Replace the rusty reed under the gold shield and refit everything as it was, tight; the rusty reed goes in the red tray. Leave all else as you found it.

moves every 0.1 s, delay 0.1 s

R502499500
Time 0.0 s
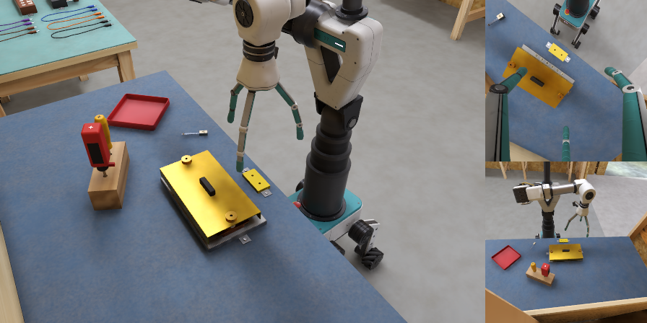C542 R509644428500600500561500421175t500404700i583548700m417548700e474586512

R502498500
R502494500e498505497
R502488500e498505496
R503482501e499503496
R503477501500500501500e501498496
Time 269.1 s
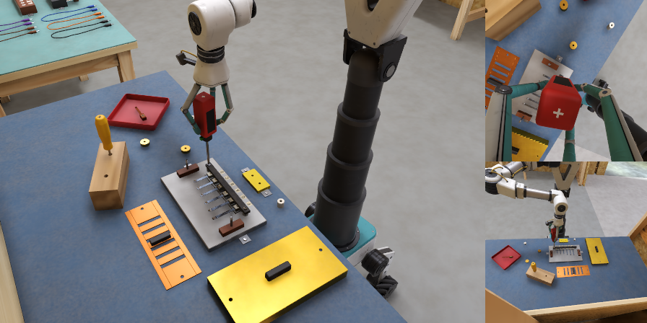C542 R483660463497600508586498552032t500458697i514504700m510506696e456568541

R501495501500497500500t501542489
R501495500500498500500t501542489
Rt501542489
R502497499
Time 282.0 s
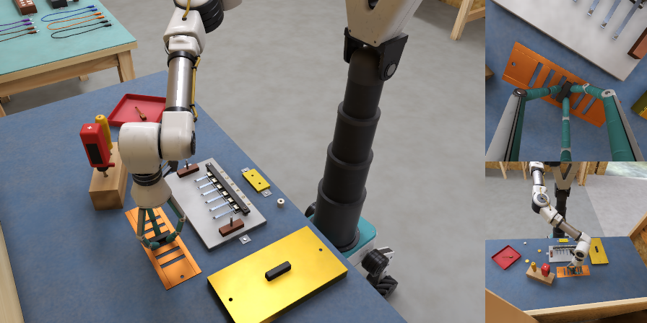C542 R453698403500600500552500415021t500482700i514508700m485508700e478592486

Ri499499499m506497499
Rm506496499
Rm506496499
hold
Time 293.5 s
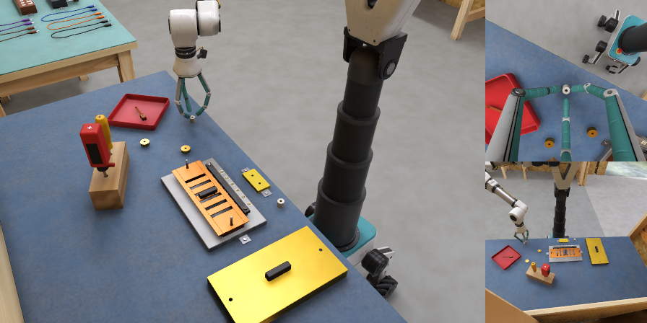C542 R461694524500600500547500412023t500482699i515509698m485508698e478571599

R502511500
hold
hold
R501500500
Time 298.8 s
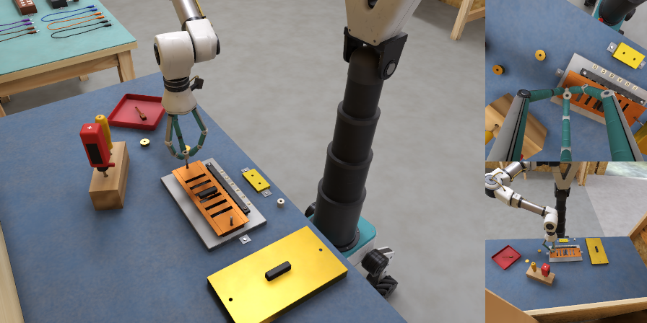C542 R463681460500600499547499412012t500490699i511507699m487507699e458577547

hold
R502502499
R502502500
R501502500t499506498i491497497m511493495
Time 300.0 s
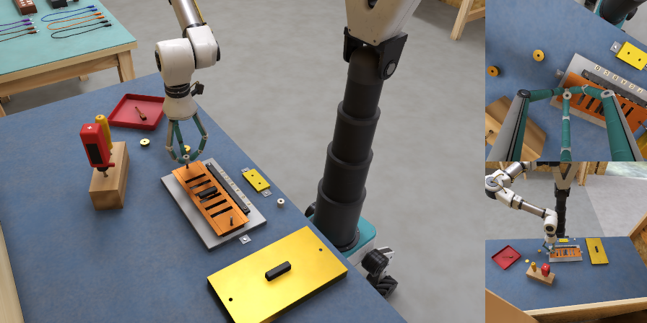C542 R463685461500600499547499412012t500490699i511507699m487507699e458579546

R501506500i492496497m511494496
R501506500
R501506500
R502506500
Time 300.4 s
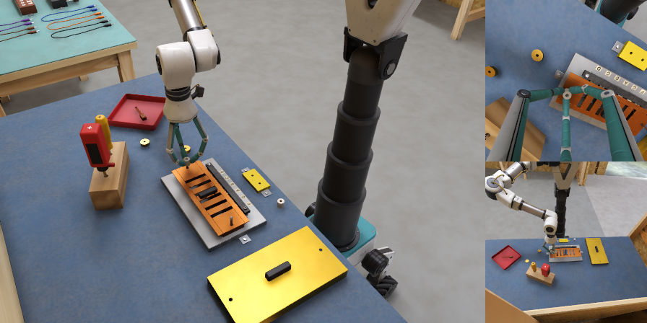C542 R463687461500600499547499412012t500490699i511507699m487507699e459580546

R502505500
R502504500
R501503500
R501502500
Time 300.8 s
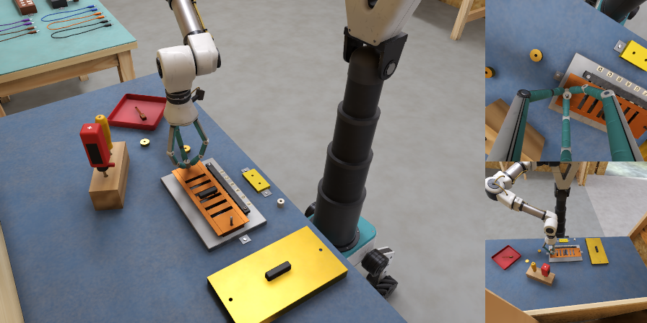C542 R463689461500600499547499412012t500490699i511507699m487507699e459581546

R501502500
hold
hold
hold
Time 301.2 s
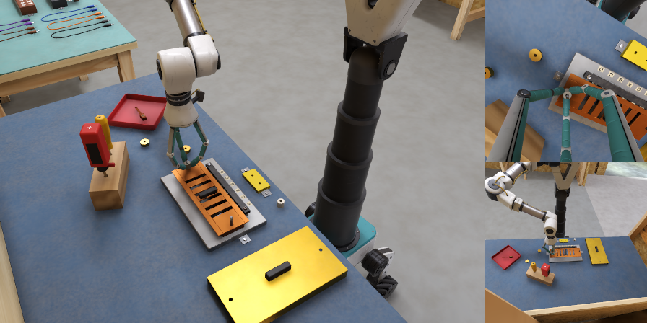C542 R463690461500600499547499412012t500490699i511507699m488507699e459582545

R502498500t499505499i493496498m509495497
Rt500502500i497498499m504498499
R502497500t500499500i500501500m499500500
R501496500i501501500m499500500
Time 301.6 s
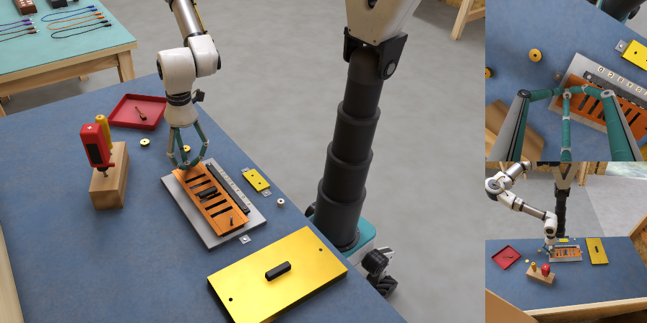C542 R463690461500600499547499412014t500489699i512507699m486508699e459582545

R501494499t500498500i502501500m499501500
R501491499t500498500i502501500m499501500
R502485499t500495500i504502500m497502500e498490503
R502477500t500493500m497502500
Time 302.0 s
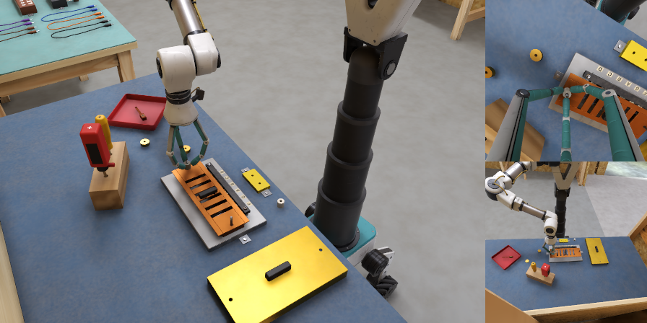C542 R463689461500600499547499412019t500487699i514509699m485509699e459581546

R504468499m498501500
R510463497t500497500
R529472487
R551487478i501500500
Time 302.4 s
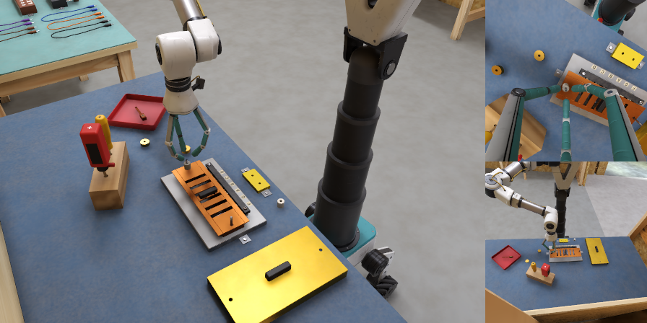C542 R465679460500600499547499412027t500480699i517510699m483510699e458577547

R569500470e501511460
R576506467
R579508466
R580508467
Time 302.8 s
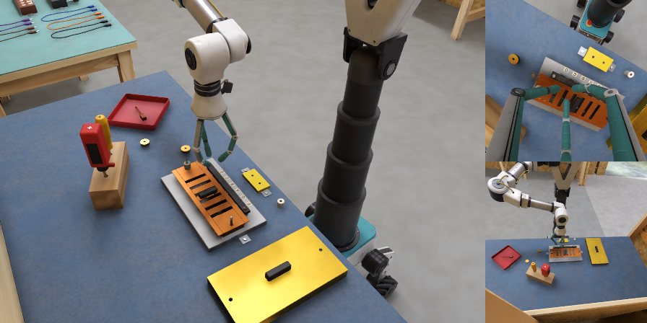C542 R485679450500600499547500412028t500480699i518510699m482510699e458579536

R579508467
R579509466e520522440
R576513468
R570517470500500500500
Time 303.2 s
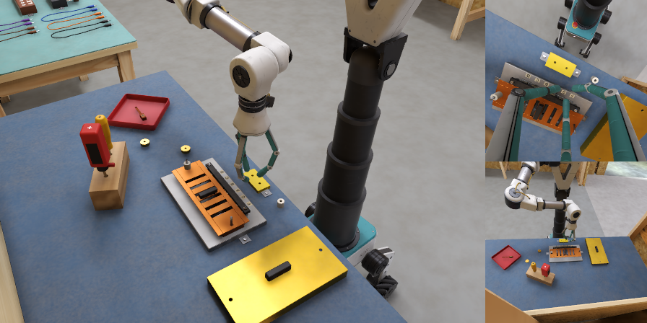C542 R509682439500600500547500412028t500480699i518510699m483510699e462586517

R551522479
R531524487
R514519495
hold
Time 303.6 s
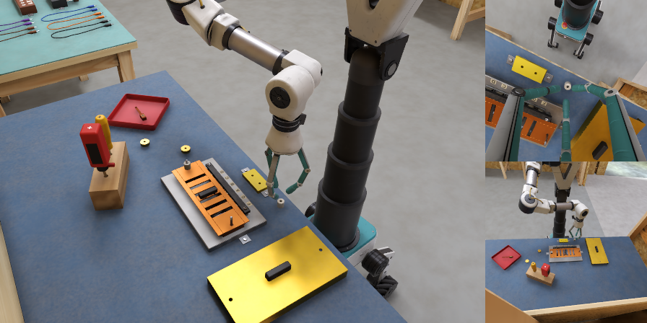C542 R525690432500600500547500412028t500480699i518510699m483510699e470595502

hold
R501500500
hold
hold
hold
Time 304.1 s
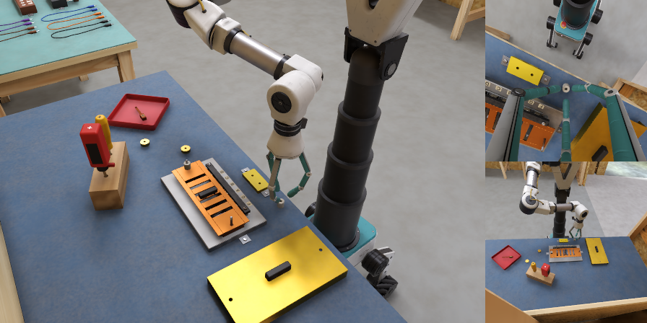C542 R525691432500600500547500412028t500480699i518510699m482510699e471596502

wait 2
R501507500501500500500
R501515500
R502521500
R502521500
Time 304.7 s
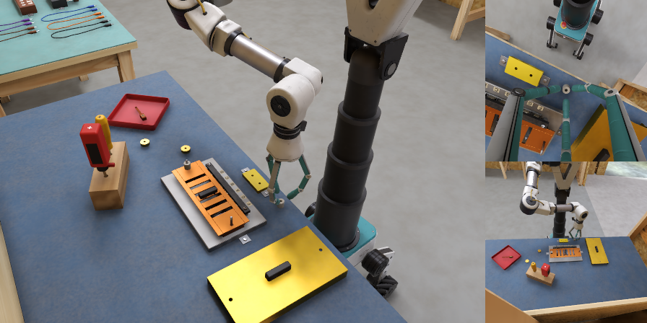C542 R525693432500600501547500412028t500480699i518510699m483510699e471597502

R502514500
hold
R501502500
hold
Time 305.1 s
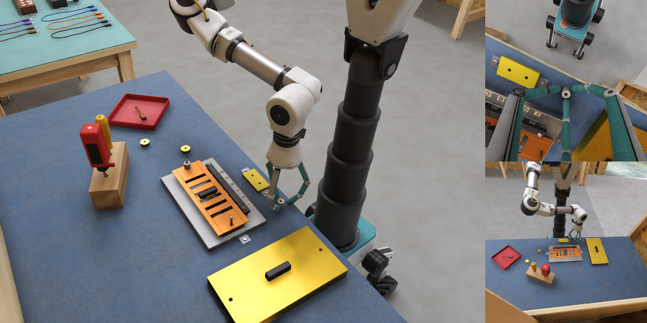C542 R526698432500600501547500412028t500480699i518510699m483510699e473600502

hold
Rt500502500i499499500m502499500
Rt500504500i497498500m504498500
Rt500504500
Rt500504500i497498500m504498500
Rt500504500i497498500m504498500
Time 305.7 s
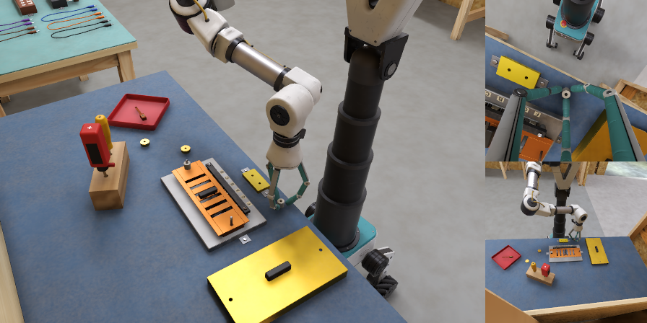C542 R525698432500600501547500412021t500484699i515509699m486508699e473600502

Rt500504500i497498500m504498500
Rt500504500i497498500m504497500
Rt500502499i497499499m503498499
Rt500505498i492496497m508495497
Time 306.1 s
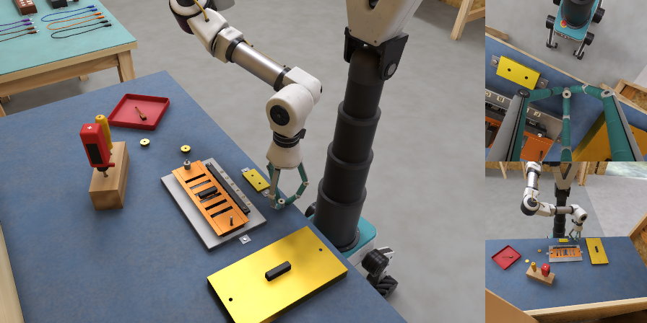C542 R525698432500600500547500412015t500487700i513507700m489507700e473600502

Rt500507497i490494496m510493495
R501498500
R502491500i491496497m510494496
R501482499
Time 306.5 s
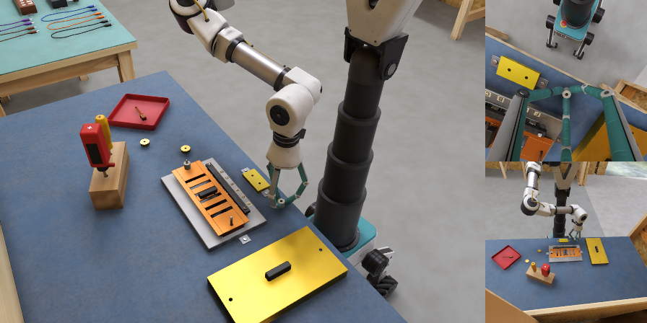C542 R525698432500600501547500412013t500488699i512506699m489507699e473600502

R496470495e491481499
R488461489e489474498
R472459477e489469496
R458462466e491469494
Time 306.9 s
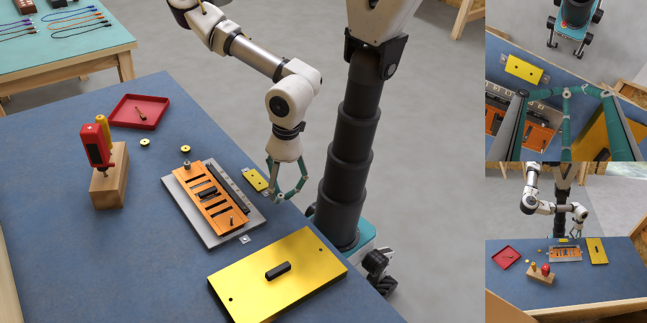C542 R524691431500600500547500412013t500488699i512506699m489507699e471595501

R447466458e494471491
R444468454e497473488
R444472454e500477486
R448478457e503482484
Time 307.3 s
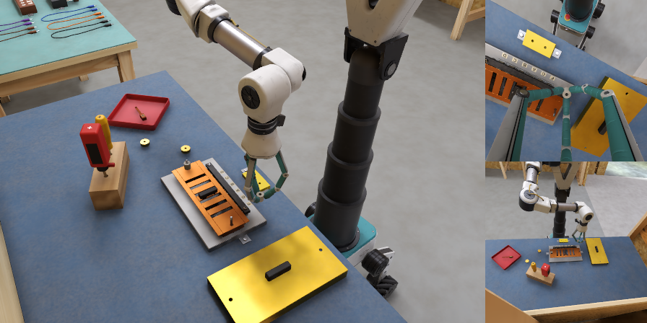C542 R506678418500600501547500412013t500488699i512506699m489507699e468584497

R461494469
R476508481
R491513492
hold
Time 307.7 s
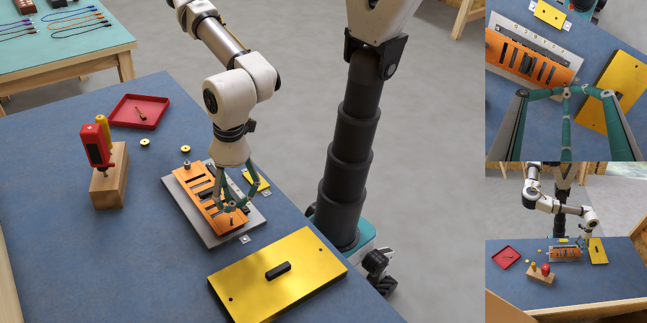C542 R494676408501600501547501412013t500488699i512506699m489507699e469582494

hold
R501500500
hold
hold
hold
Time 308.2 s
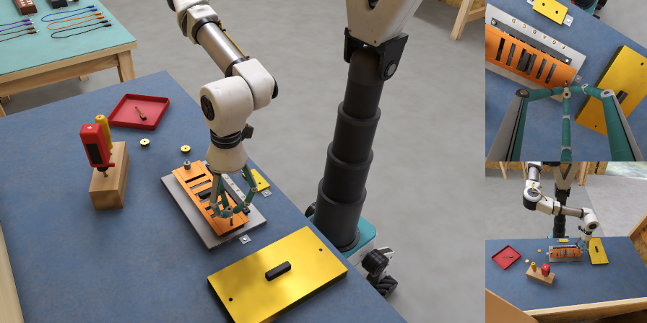C542 R493678408500600501547500412013t500488699i512506699m489507699e470583494

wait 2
R502500501
R502502502
R503503503499501500500
R503504504
R503505505
R504505505
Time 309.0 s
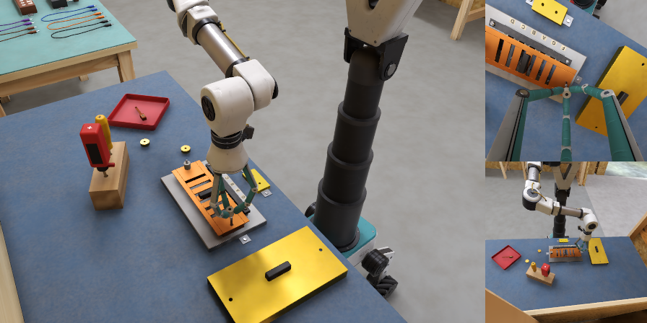C542 R493679408500600500546500411013t500488699i512506699m489507699e470584495

R503505503
R503504501
R501503500
R501503500
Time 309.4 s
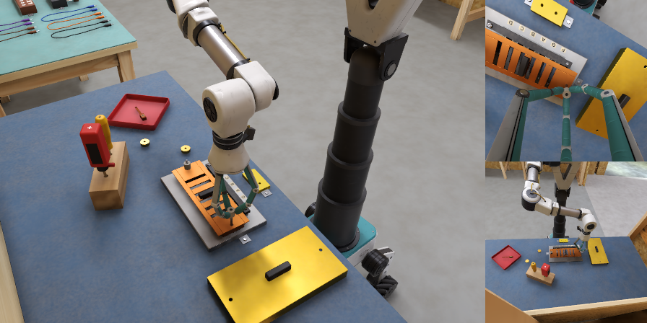C542 R494681410500600500546500411013t500488699i512506699m489507699e470585496

R501502500
R502502500
R502502500
R502502500
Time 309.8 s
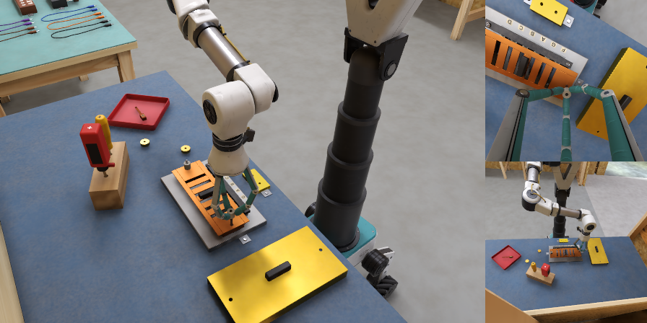C542 R494682410500600500546500411013t500488699i512506699m489507699e470586496

R501502500i490496496
R501503500
R501504500
R502505500
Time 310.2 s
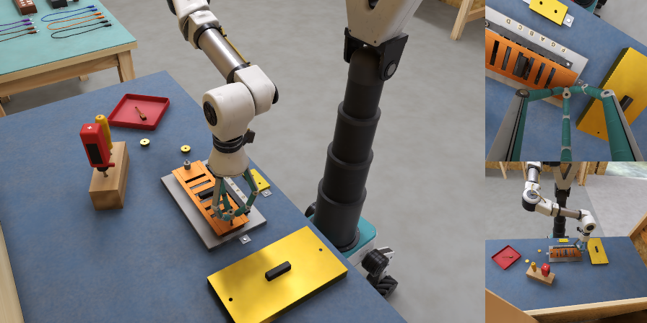C542 R494683410500600500546500411013t500488699i512506698m489507699e470587495

R502505499
R502506500
R501506500
R501506500
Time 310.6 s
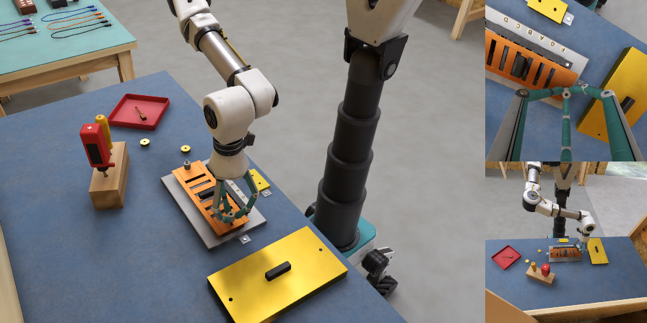C542 R494685410500600500546500411013t500488699i512506698m489507699e470588495

R501506500
R502506500
R502506500
R501506500
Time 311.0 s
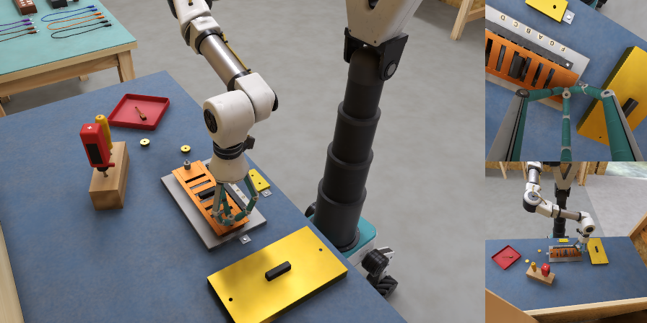C542 R494687410500600500546500411013t500488699i512506698m489507699e471589495

R501505500
R501504500
hold
R501502500
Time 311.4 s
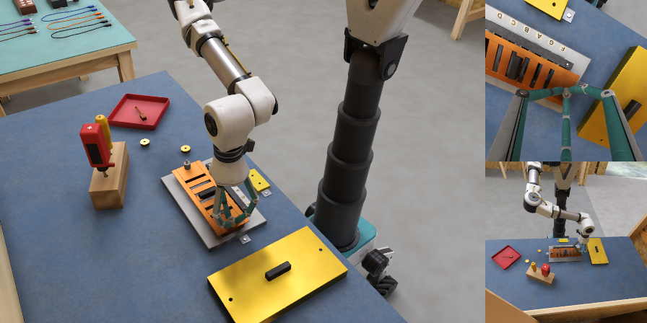C542 R494690410500600500546500411013t500488699i512506698m489507699e472590495

hold
hold
hold
Rt500504499i493498498m508495497
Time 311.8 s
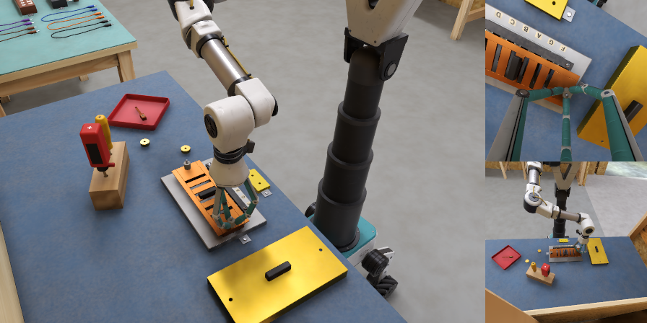C542 R494690410500600500546500411013t500488699i512506698m489507699e472590495

R502498500t500501499i498499499m503498499
Rt500499500i501500500m499500500
R501497500t500499500i501500500m499501500
R501495500t500498500i501501500m498501500
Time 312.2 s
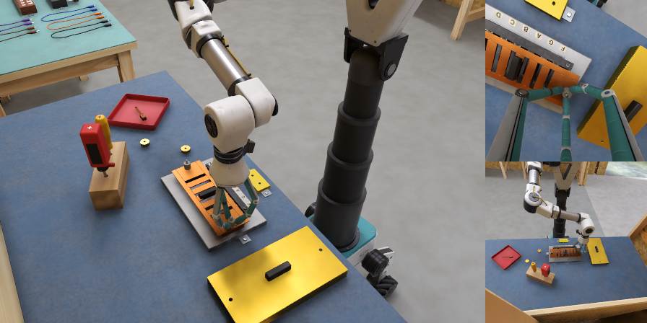C542 R494690410500600500546500411015t500487699i513507699m488507699e472590495

R501491500t500498500i502501500m498501500
R502484500t500494500i505503500m495503500
R502476499t500493500i506504500m494504500e495486500
R504467497t500494501m495503500e494480499
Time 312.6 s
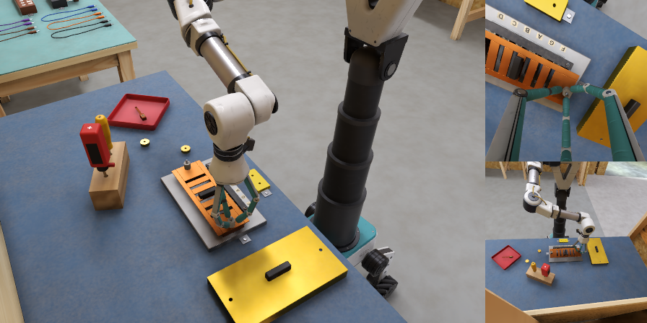C542 R494688410500600500546499411022t500483699i516509699m485509699e471589495

R508462491500499500500i502502501
R523471474500498500500
R538483455500497500500
R550495441
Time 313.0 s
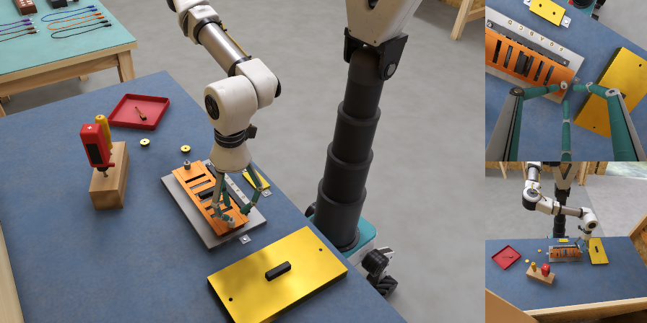C542 R496678407500600499547499412034t500477700i520512700m480512700e470583493

R556501434501497500500e553504437
R556506435e560505438
R552510440500497501500
R538517456
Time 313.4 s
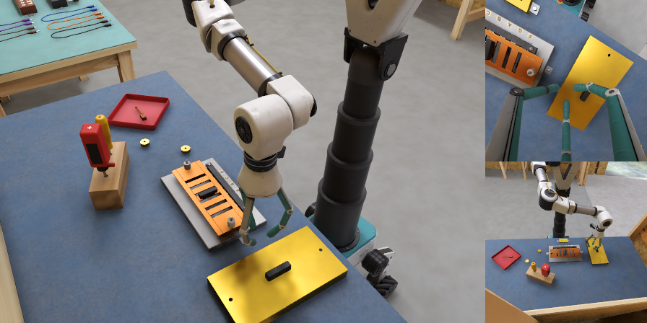C542 R512677387501600500550500413034t500477700i520512700m480512700e485585473

R523522474499498501500
R510518489
hold
R501503500
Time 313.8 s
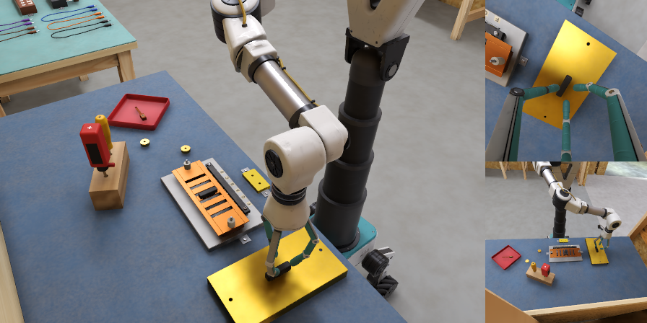C542 R521683375500600501552501414034t500477700i520512700m480512700e499588462

hold
hold
hold
hold
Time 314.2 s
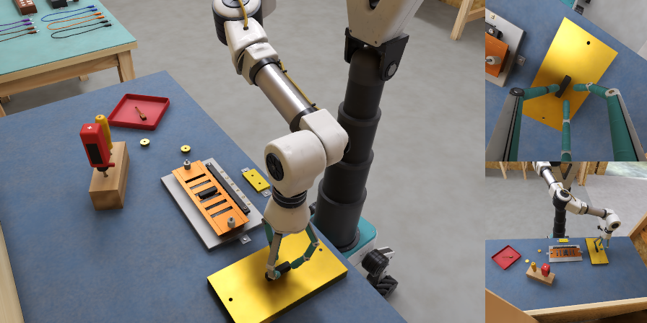C542 R521684375500600500552500414034t500477700i520512700m480512700e500589462

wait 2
R500507501
R499514502
R499521502
R500520501
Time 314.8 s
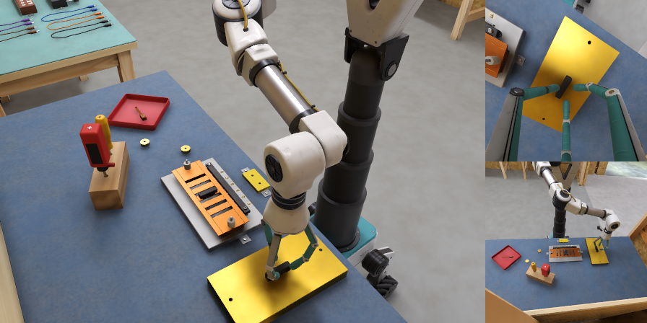C542 R521686376500600500552500414034t500477700i520512700m480512700e500590462

R501515500
hold
hold
hold
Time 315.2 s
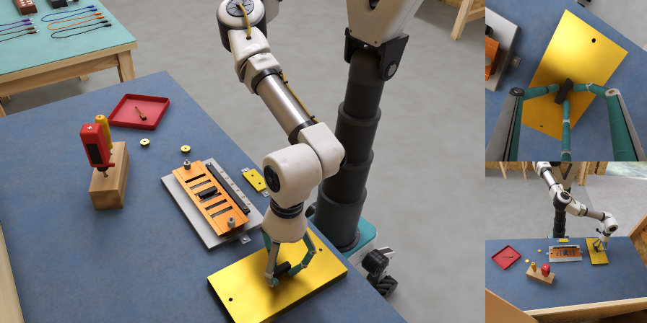C542 R521692376500600500552500414034t500477700i520512700m480512700e502593462

hold
Rt500504500i497498500m502498500
Rt500506500i495497500m504497500
Rt500506500m504497500
Rt500501500i495497500m504498500
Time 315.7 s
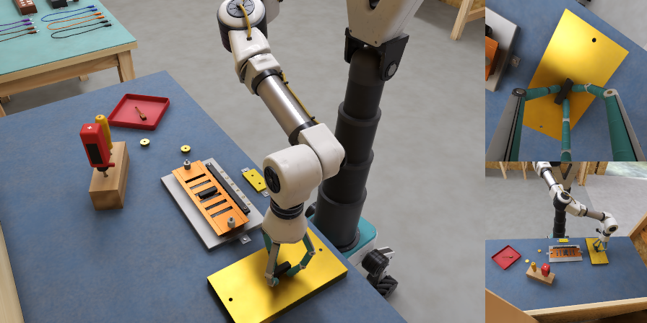C542 R521692376500600500552500414026t500481700i516510700m483510700e502593462

Ri495497500m504498500
Ri495497500m505497500
Ri501500500m505497500
Rm505497500
